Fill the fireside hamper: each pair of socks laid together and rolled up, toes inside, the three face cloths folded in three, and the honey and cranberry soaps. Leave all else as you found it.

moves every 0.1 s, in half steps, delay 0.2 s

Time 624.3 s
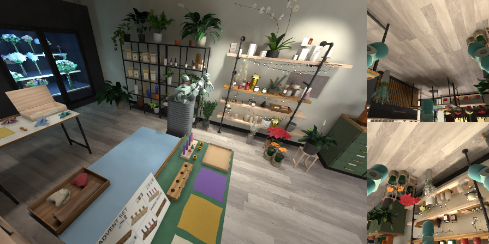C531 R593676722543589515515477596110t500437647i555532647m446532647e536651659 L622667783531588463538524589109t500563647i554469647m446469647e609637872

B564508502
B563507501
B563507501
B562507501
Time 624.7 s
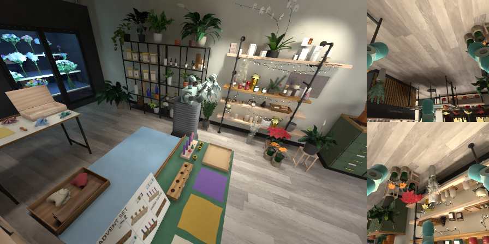C531 R620676716543589515514477596110t500437647i555532647m446532647e562651652 L648667777532588463537524590109t500563647i554469647m446469647e634637865

B561508501
B560508501
B559507501
B557507501
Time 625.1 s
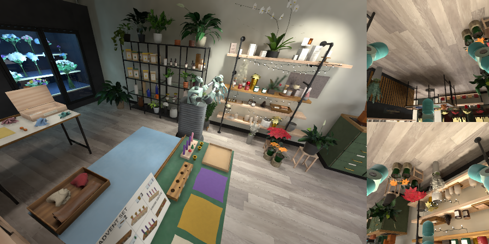C531 R645676710543589515514477596110t500437647i555532647m446532647e587651646 L673667771532588463537524590109t500563647i554469647m446469647e659637859

B555507501
B553507501
B551506501
B549506501
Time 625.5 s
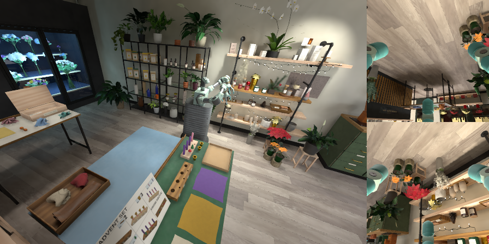C531 R665676705543589515514477596110t500437647i555532647m446532647e611651640 L693667766532588464537524590109t500563647i554469647m446469647e682637854

B547506501
B545505501
B543505501
B541505501
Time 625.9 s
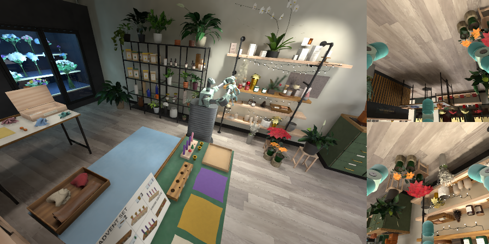C531 R688676699543589515514477596110t500437647i555532647m446532647e631651635 L716667761532588464537524590109t500563647i554469647m446469647e702637849

B538505501
B535504501
B532504501
B529503500
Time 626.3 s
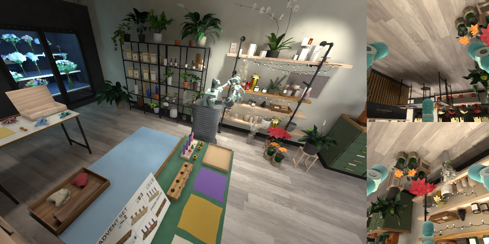C531 R705676695543589515513477596110t500437647i555532647m446532647e648651631 L732667757532588464536524590109t500563647i554469647m446469647e718637845

B526503500
B523503500
B521503501
B518502501
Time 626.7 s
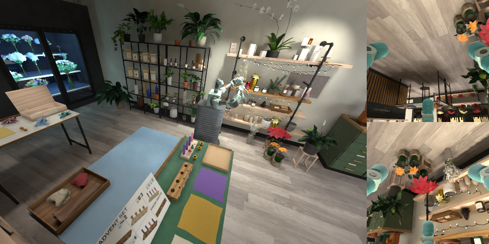C531 R717676693543589515513477596110t500437647i555532647m446532647e660651628 L744667754532588464536524590109t500563647i554469647m446469647e730637842

B514502501
B511501500
B508501500
B505500500
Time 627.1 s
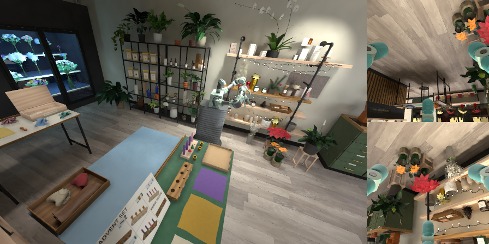C531 R725676691542589515513477596110t500437647i555532647m446532647e668651626 L752667753532588464536524590109t500563647i554469647m446469647e737637841

hold
hold
hold
hold
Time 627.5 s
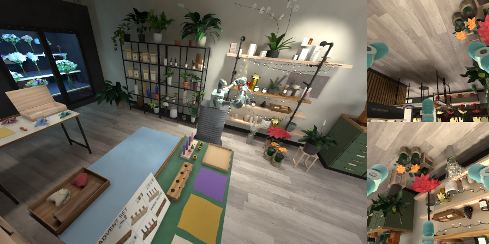C531 R727676690542589515513477596110t500437647i555532647m446532647e670651626 L754667752532588464536524590109t500563647i554469647m446469647e739637840

hold
hold
B502500499
B505500498
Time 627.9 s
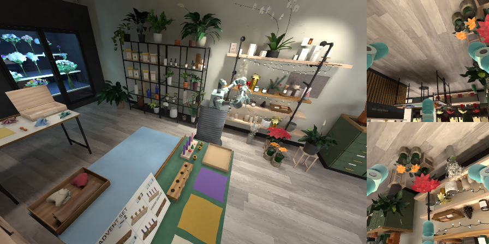C531 R726676690543589515513477596110t500437647i555532647m446532647e670651626 L754667752532587464536524590109t500563647i554469647m446469647e739637840

B510499496
B515499493
B520499490
B524499488
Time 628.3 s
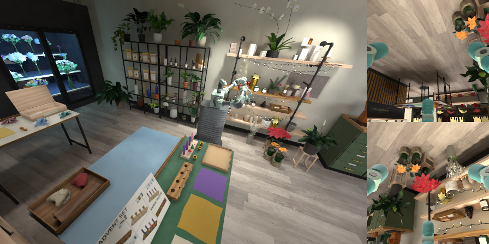C531 R727675689543589515514477596110t500437647i555532647m446532647e671651625 L755667751532587464537524590109t500563647i554469647m446469647e741637838

B529498487
B533498485
B537498483
B541498481
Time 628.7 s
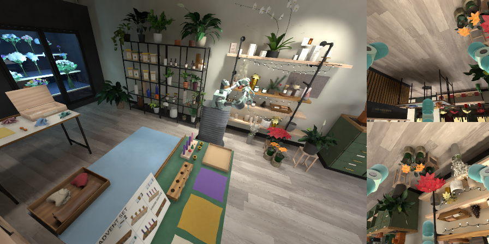C531 R734676683543589514517477596110t500437647i555532647m446532647e676651620 L764667743531588463539524589109t500563647i554469647m446469647e753637831

B545497479
B548497477
B551496476
B554496475
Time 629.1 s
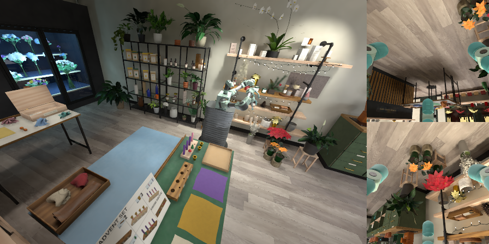C531 R745676671544589511522477595110t500437647i555532647m446532647e683651611 L778667730529587461544524587109t500563647i554469647m446469647e771637818

B557496474
B558496473
B560496472
B561496471
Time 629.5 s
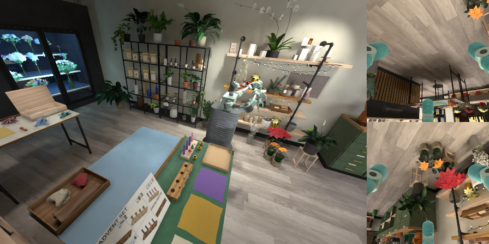C531 R759676654544589508528477593110t500437647i555532647m446532647e693651599 L795667711526587459550524583109t500563647i554469647m446469647e795637799

B563496471
B563496471
B564495470
B563495470
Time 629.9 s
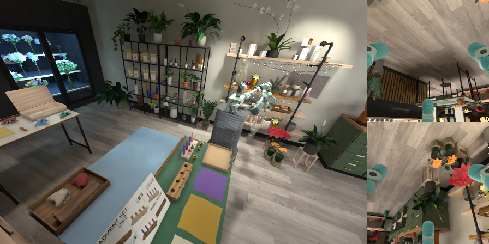C531 R773676634545589505536477591110t500437647i555532647m446532647e702651585 L814667687523587457557524579109t500563647i554469647m446469647e821637776

B563495471
B561496472
B560496472
B558496472
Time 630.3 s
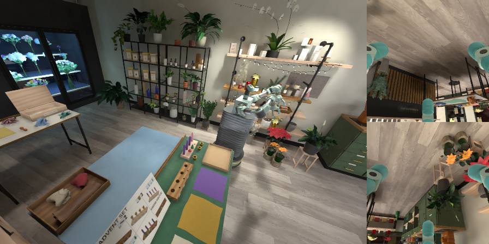C531 R786676612545589501543477587110t500437647i555532647m446532647e711651569 L831667661519588455563524574109t500563647i554469647m446469647e845637749

B557496473
B555496475
B552497476
B548497477
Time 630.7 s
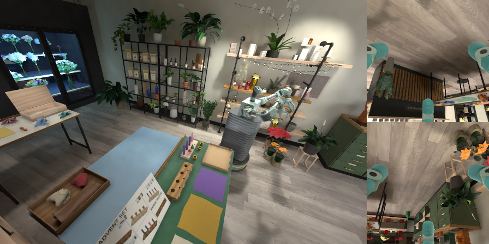C531 R796676591545589497550477583110t500437647i555532647m446532647e718651553 L845667636515587454569524569109t500563647i554469647m446469647e866637723

B545497479
B542497481
B538498483
B533498484
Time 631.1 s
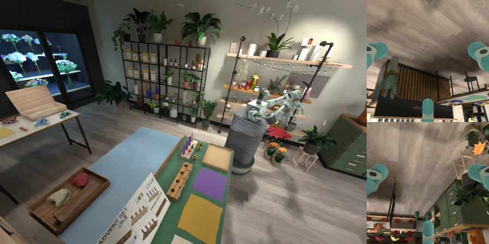C531 R803676572545589494556477580110t500437647i555532647m446532647e723651540 L855667614512588453573524564109t500563647i554469647m446469647e882637699

B529498486
B525499488
B520499491
B515499493
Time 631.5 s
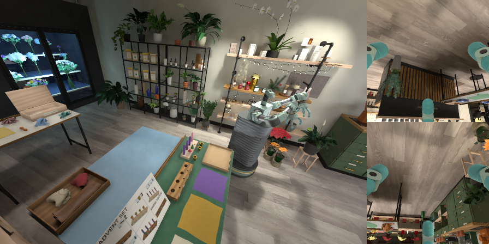C531 R807676558544589492559477577110t500437647i555532647m446532647e725651530 L861667598510588453576524560109t500563647i554469647m446469647e892637682

B511499495
B506500497
B503500499
B504500498
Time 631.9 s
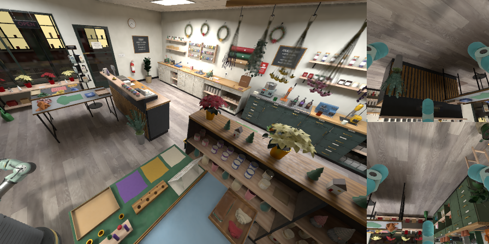C537 R116762385462589525415477453110t500437647i555532647m446532647e202737377 L051753370510588547406524475109t500563647i554469647m446469647e000723305

B508499496
B512497494
B517496493
B522496491
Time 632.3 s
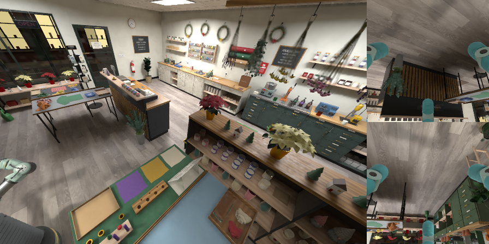C537 R117761385462589526414477454110t500437647i555532647m446532647e202737379 L051752371510587548406524476109t500563647i554469647m446469647e000723308

B526495489
B530494487
B534493485
B537493484
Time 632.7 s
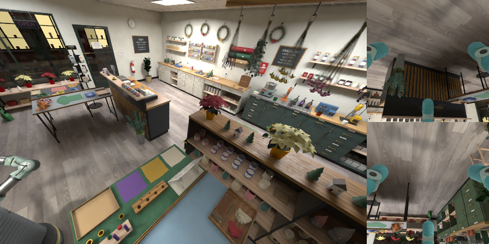C537 R119762395463589526413477456110t500437647i555532647m446532647e204737385 L053753382511588547405524478109t500563647i554469647m446469647e000723320

B541492482
B544491481
B548490479
B550490478
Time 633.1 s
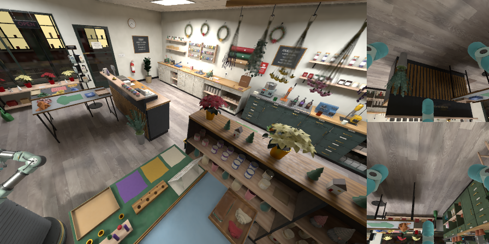C537 R123761409464589528411477460110t500437647i555532647m446532647e208737396 L056753400514587547405524483109t500563647i554469647m446469647e000723341

B553489476
B555489476
B557488475
B559488474
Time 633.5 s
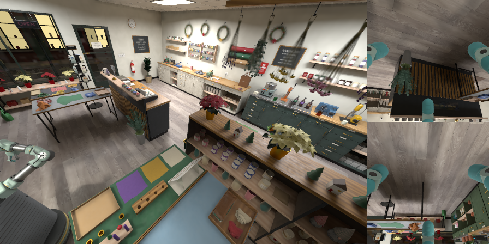C537 R130762430466589530409477465110t500437647i555532647m446532647e214737411 L063753424516588546404524489109t500563647i554469647m446469647e000723369

B560487473
B562487473
B562487473
B563487473
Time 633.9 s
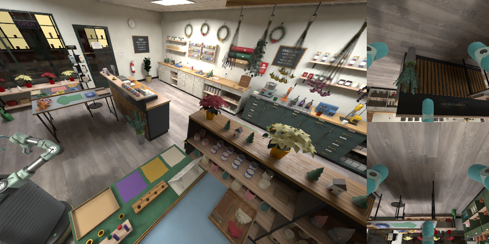C537 R140761452469589533407477472110t500437647i555532647m446532647e222737428 L073753452520587544403524496109t500563647i554469647m446469647e000723403

B563487472
B563487472
B562487472
B562487473
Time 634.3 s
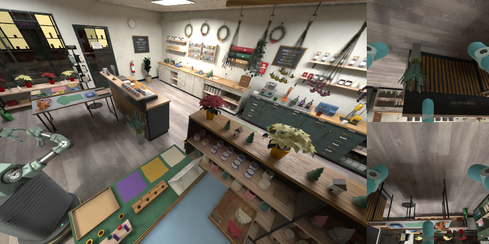C537 R152761476471589535405477480110t500437647i555532647m446532647e233737445 L085753481523587543403524503109t500563647i554469647m446469647e008723438

B561487474
B559488474
B557488475
B555488476
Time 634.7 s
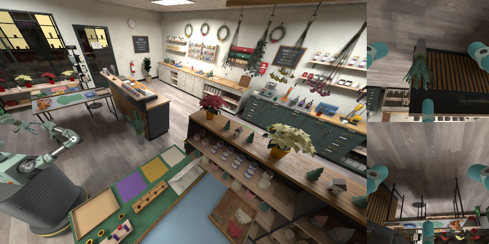C537 R166761499474589537403477487110t500437647i555532647m446532647e244737461 L100753509526588541404524511109t500563647i554469647m446469647e019723471

B553489477
B551490477
B548490479
B545491481
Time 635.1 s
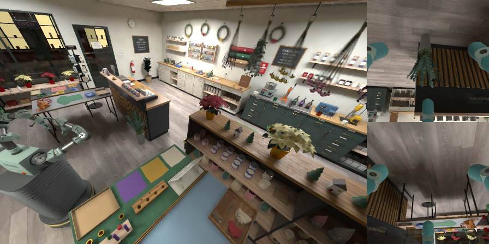C537 R181762518477589539403477494110t500437647i555532647m446532647e255737475 L115753532529588539405524518109t500563647i554469647m446469647e032723501

B541492482
B538493483
B534493485
B530494487
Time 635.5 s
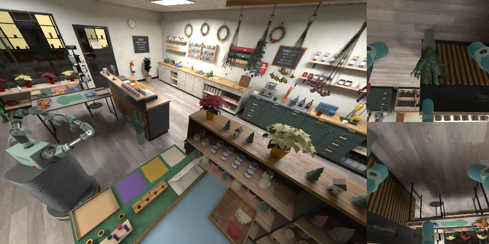C537 R193762533479589540403477499110t500437647i555532647m446532647e265737486 L129753551531588537406524523109t500563647i554469647m446469647e043723524

B526495488
B522496490
B518496492
B514497494
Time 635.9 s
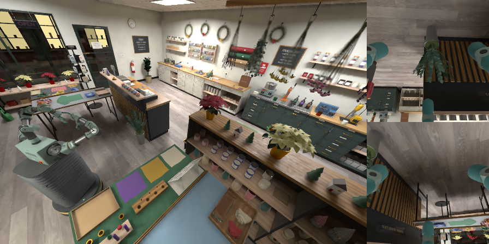C537 R202762543480589541403477503110t500437647i555532647m446532647e272737493 L138753563533588536407524527109t500563647i554469647m446469647e052723540

B509498496
hold
hold
hold
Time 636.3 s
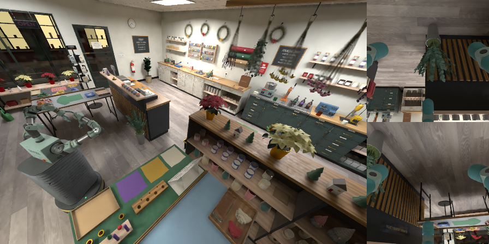C537 R207762547481589541403477505110t500437647i555532647m446532647e276737496 L143753569533588535407524529109t500563647i554469647m446469647e057723547

hold
hold
hold
hold
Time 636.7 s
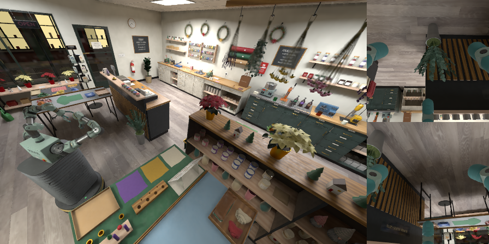C537 R207761546481589541403477505110t500437647i555532647m446532647e276737496 L143753569534587535407524529109t500563647i554469647m446469647e057723547

hold
hold
B500500499
B503500495
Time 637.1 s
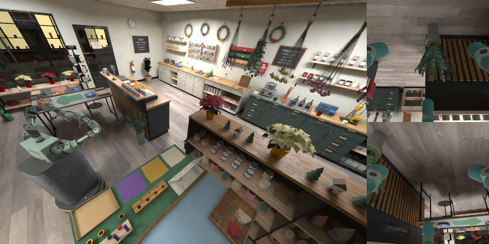C537 R207762547481589541403477505110t500437647i555532647m446532647e276737496 L143753569533588535407524529109t500563647i554469647m446469647e057723547

B507500487
B513499478
B517499469
L504500502 B522498460
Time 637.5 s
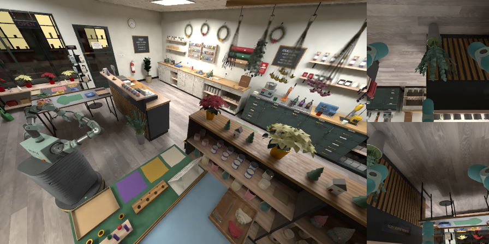C537 R208761547482589542403477507110t500437647i555532647m446532647e277737495 L145753570534587535408524530109t500563647i554469647m446469647e059723550

B526498452
B530497445
B533497439
B537496433
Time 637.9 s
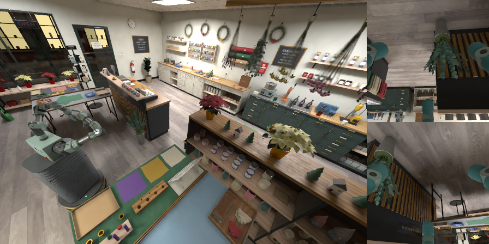C537 R221762548487589543404477517110t500437647i555532647m446532647e284737489 L161753578538587531411524540109t500563647i554469647m446469647e073723567

B540496427
B543495422
B544495418
B546494416
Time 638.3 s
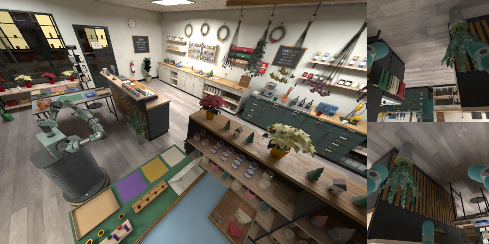C537 R240761547494589545408477532110t500437647i555532647m446532647e293737477 L185753586542587524419524553109t500563647i554469647m446469647e101723593

B547494414
B548494413
B548494412
B547494412
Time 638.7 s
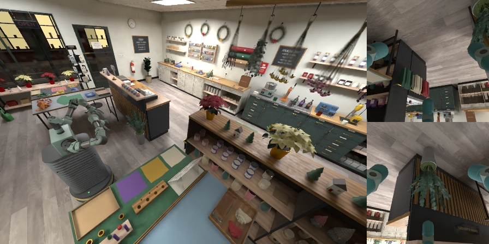C537 R270761538506589545420477555110t500437647i555532647m446532647e302737458 L227753591547587512436524573109t500563647i554469647m446469647e143723617

B546495414
B545495417
B544495420
B541495424
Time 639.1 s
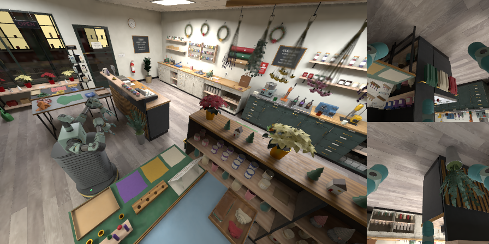C537 R295762523516589542436477573110t500437647i555532647m446532647e307737438 L267753584548588500456524586109t500563647i554469647m446469647e191723631

B538496430
B535496436
B532497442
B528498448
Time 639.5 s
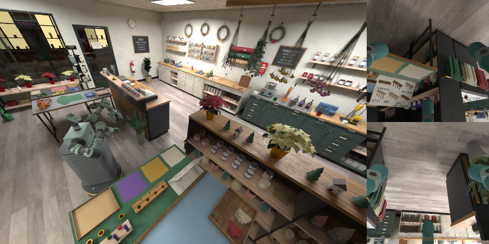C537 R314762505525589537454477586110t500437647i555532647m446532647e306737419 L300753571547588490476524594109t500563647i554469647m446469647e236723633

B524498456
B520498464
B515499473
B510500481
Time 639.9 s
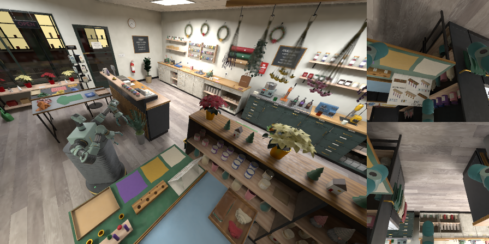C537 R324762490531589533467477592110t500437647i555532647m446532647e304737407 L320753557545588483490524597109t500563647i554469647m446469647e266723629

B505500490
hold
hold
hold
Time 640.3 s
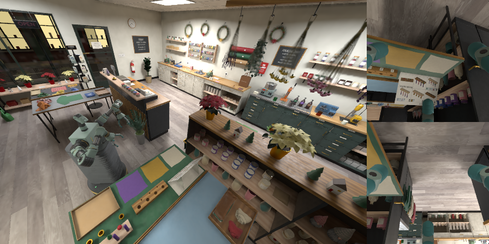C537 R328762484532589531473477593110t500437647i555532647m446532647e302737402 L327753551544588480496524597109t500563647i554469647m446469647e278723626

hold
hold
hold
hold
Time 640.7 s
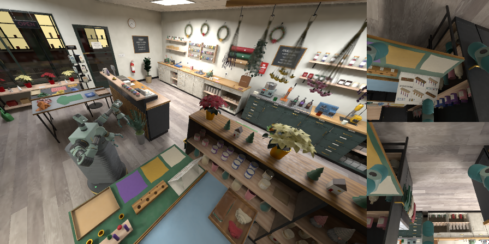C537 R327761484533589531473477593110t500437647i555532647m446532647e302737402 L327753552544587480496524597109t500563647i554469647m446469647e278723626

hold
L526488483502512501500
L557478465501524503500
L580470452503532503500
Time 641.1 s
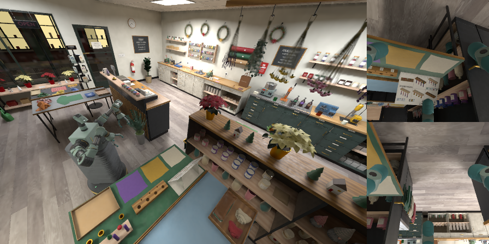C537 R327762484533589531473477593110t500437647i555532647m446532647e302737402 L327753551544588480496524597109t500563647i554469647m446469647e278723626

L583470449503532503500
L581468449503532503500
L580468451501532503500
L578468452502534501500
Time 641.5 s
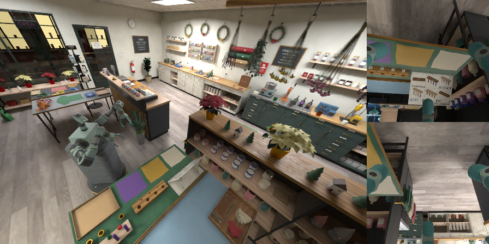C537 R328762484533589531473477593110t500437647i555532647m446532647e302737402 L339749544538589475512523597109t500563647i554469647m446469647e286721617

L580468452502534501500
L580468451502532501500
L577470454502530501500
L551480469502520501500
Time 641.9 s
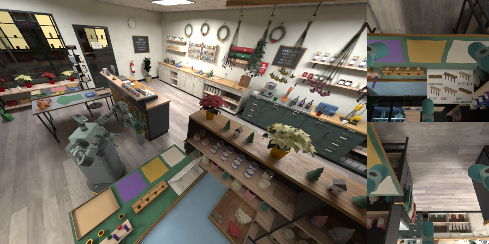C537 R327762484533589531473477593110t500437647i555532647m446532647e302737402 L354744535530590468532522592109t500563647i554469647m446469647e295719603

L523488486
hold
hold
hold
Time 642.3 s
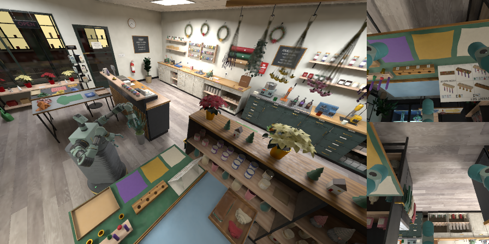C537 R328762484533589531473477593110t500437647i555532647m446532647e302737402 L365740528524591466544521587109t500563647i554469647m446469647e300717588

L497498503
hold
B501500501
B505501504
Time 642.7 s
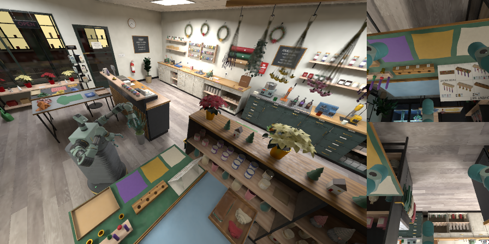C537 R327761484533589531473477593110t500437647i555532647m446532647e302737402 L364740528525591466544521587109t500563647i554469647m446469647e300717588

B511502509
B517504514
B523505519
B529506523
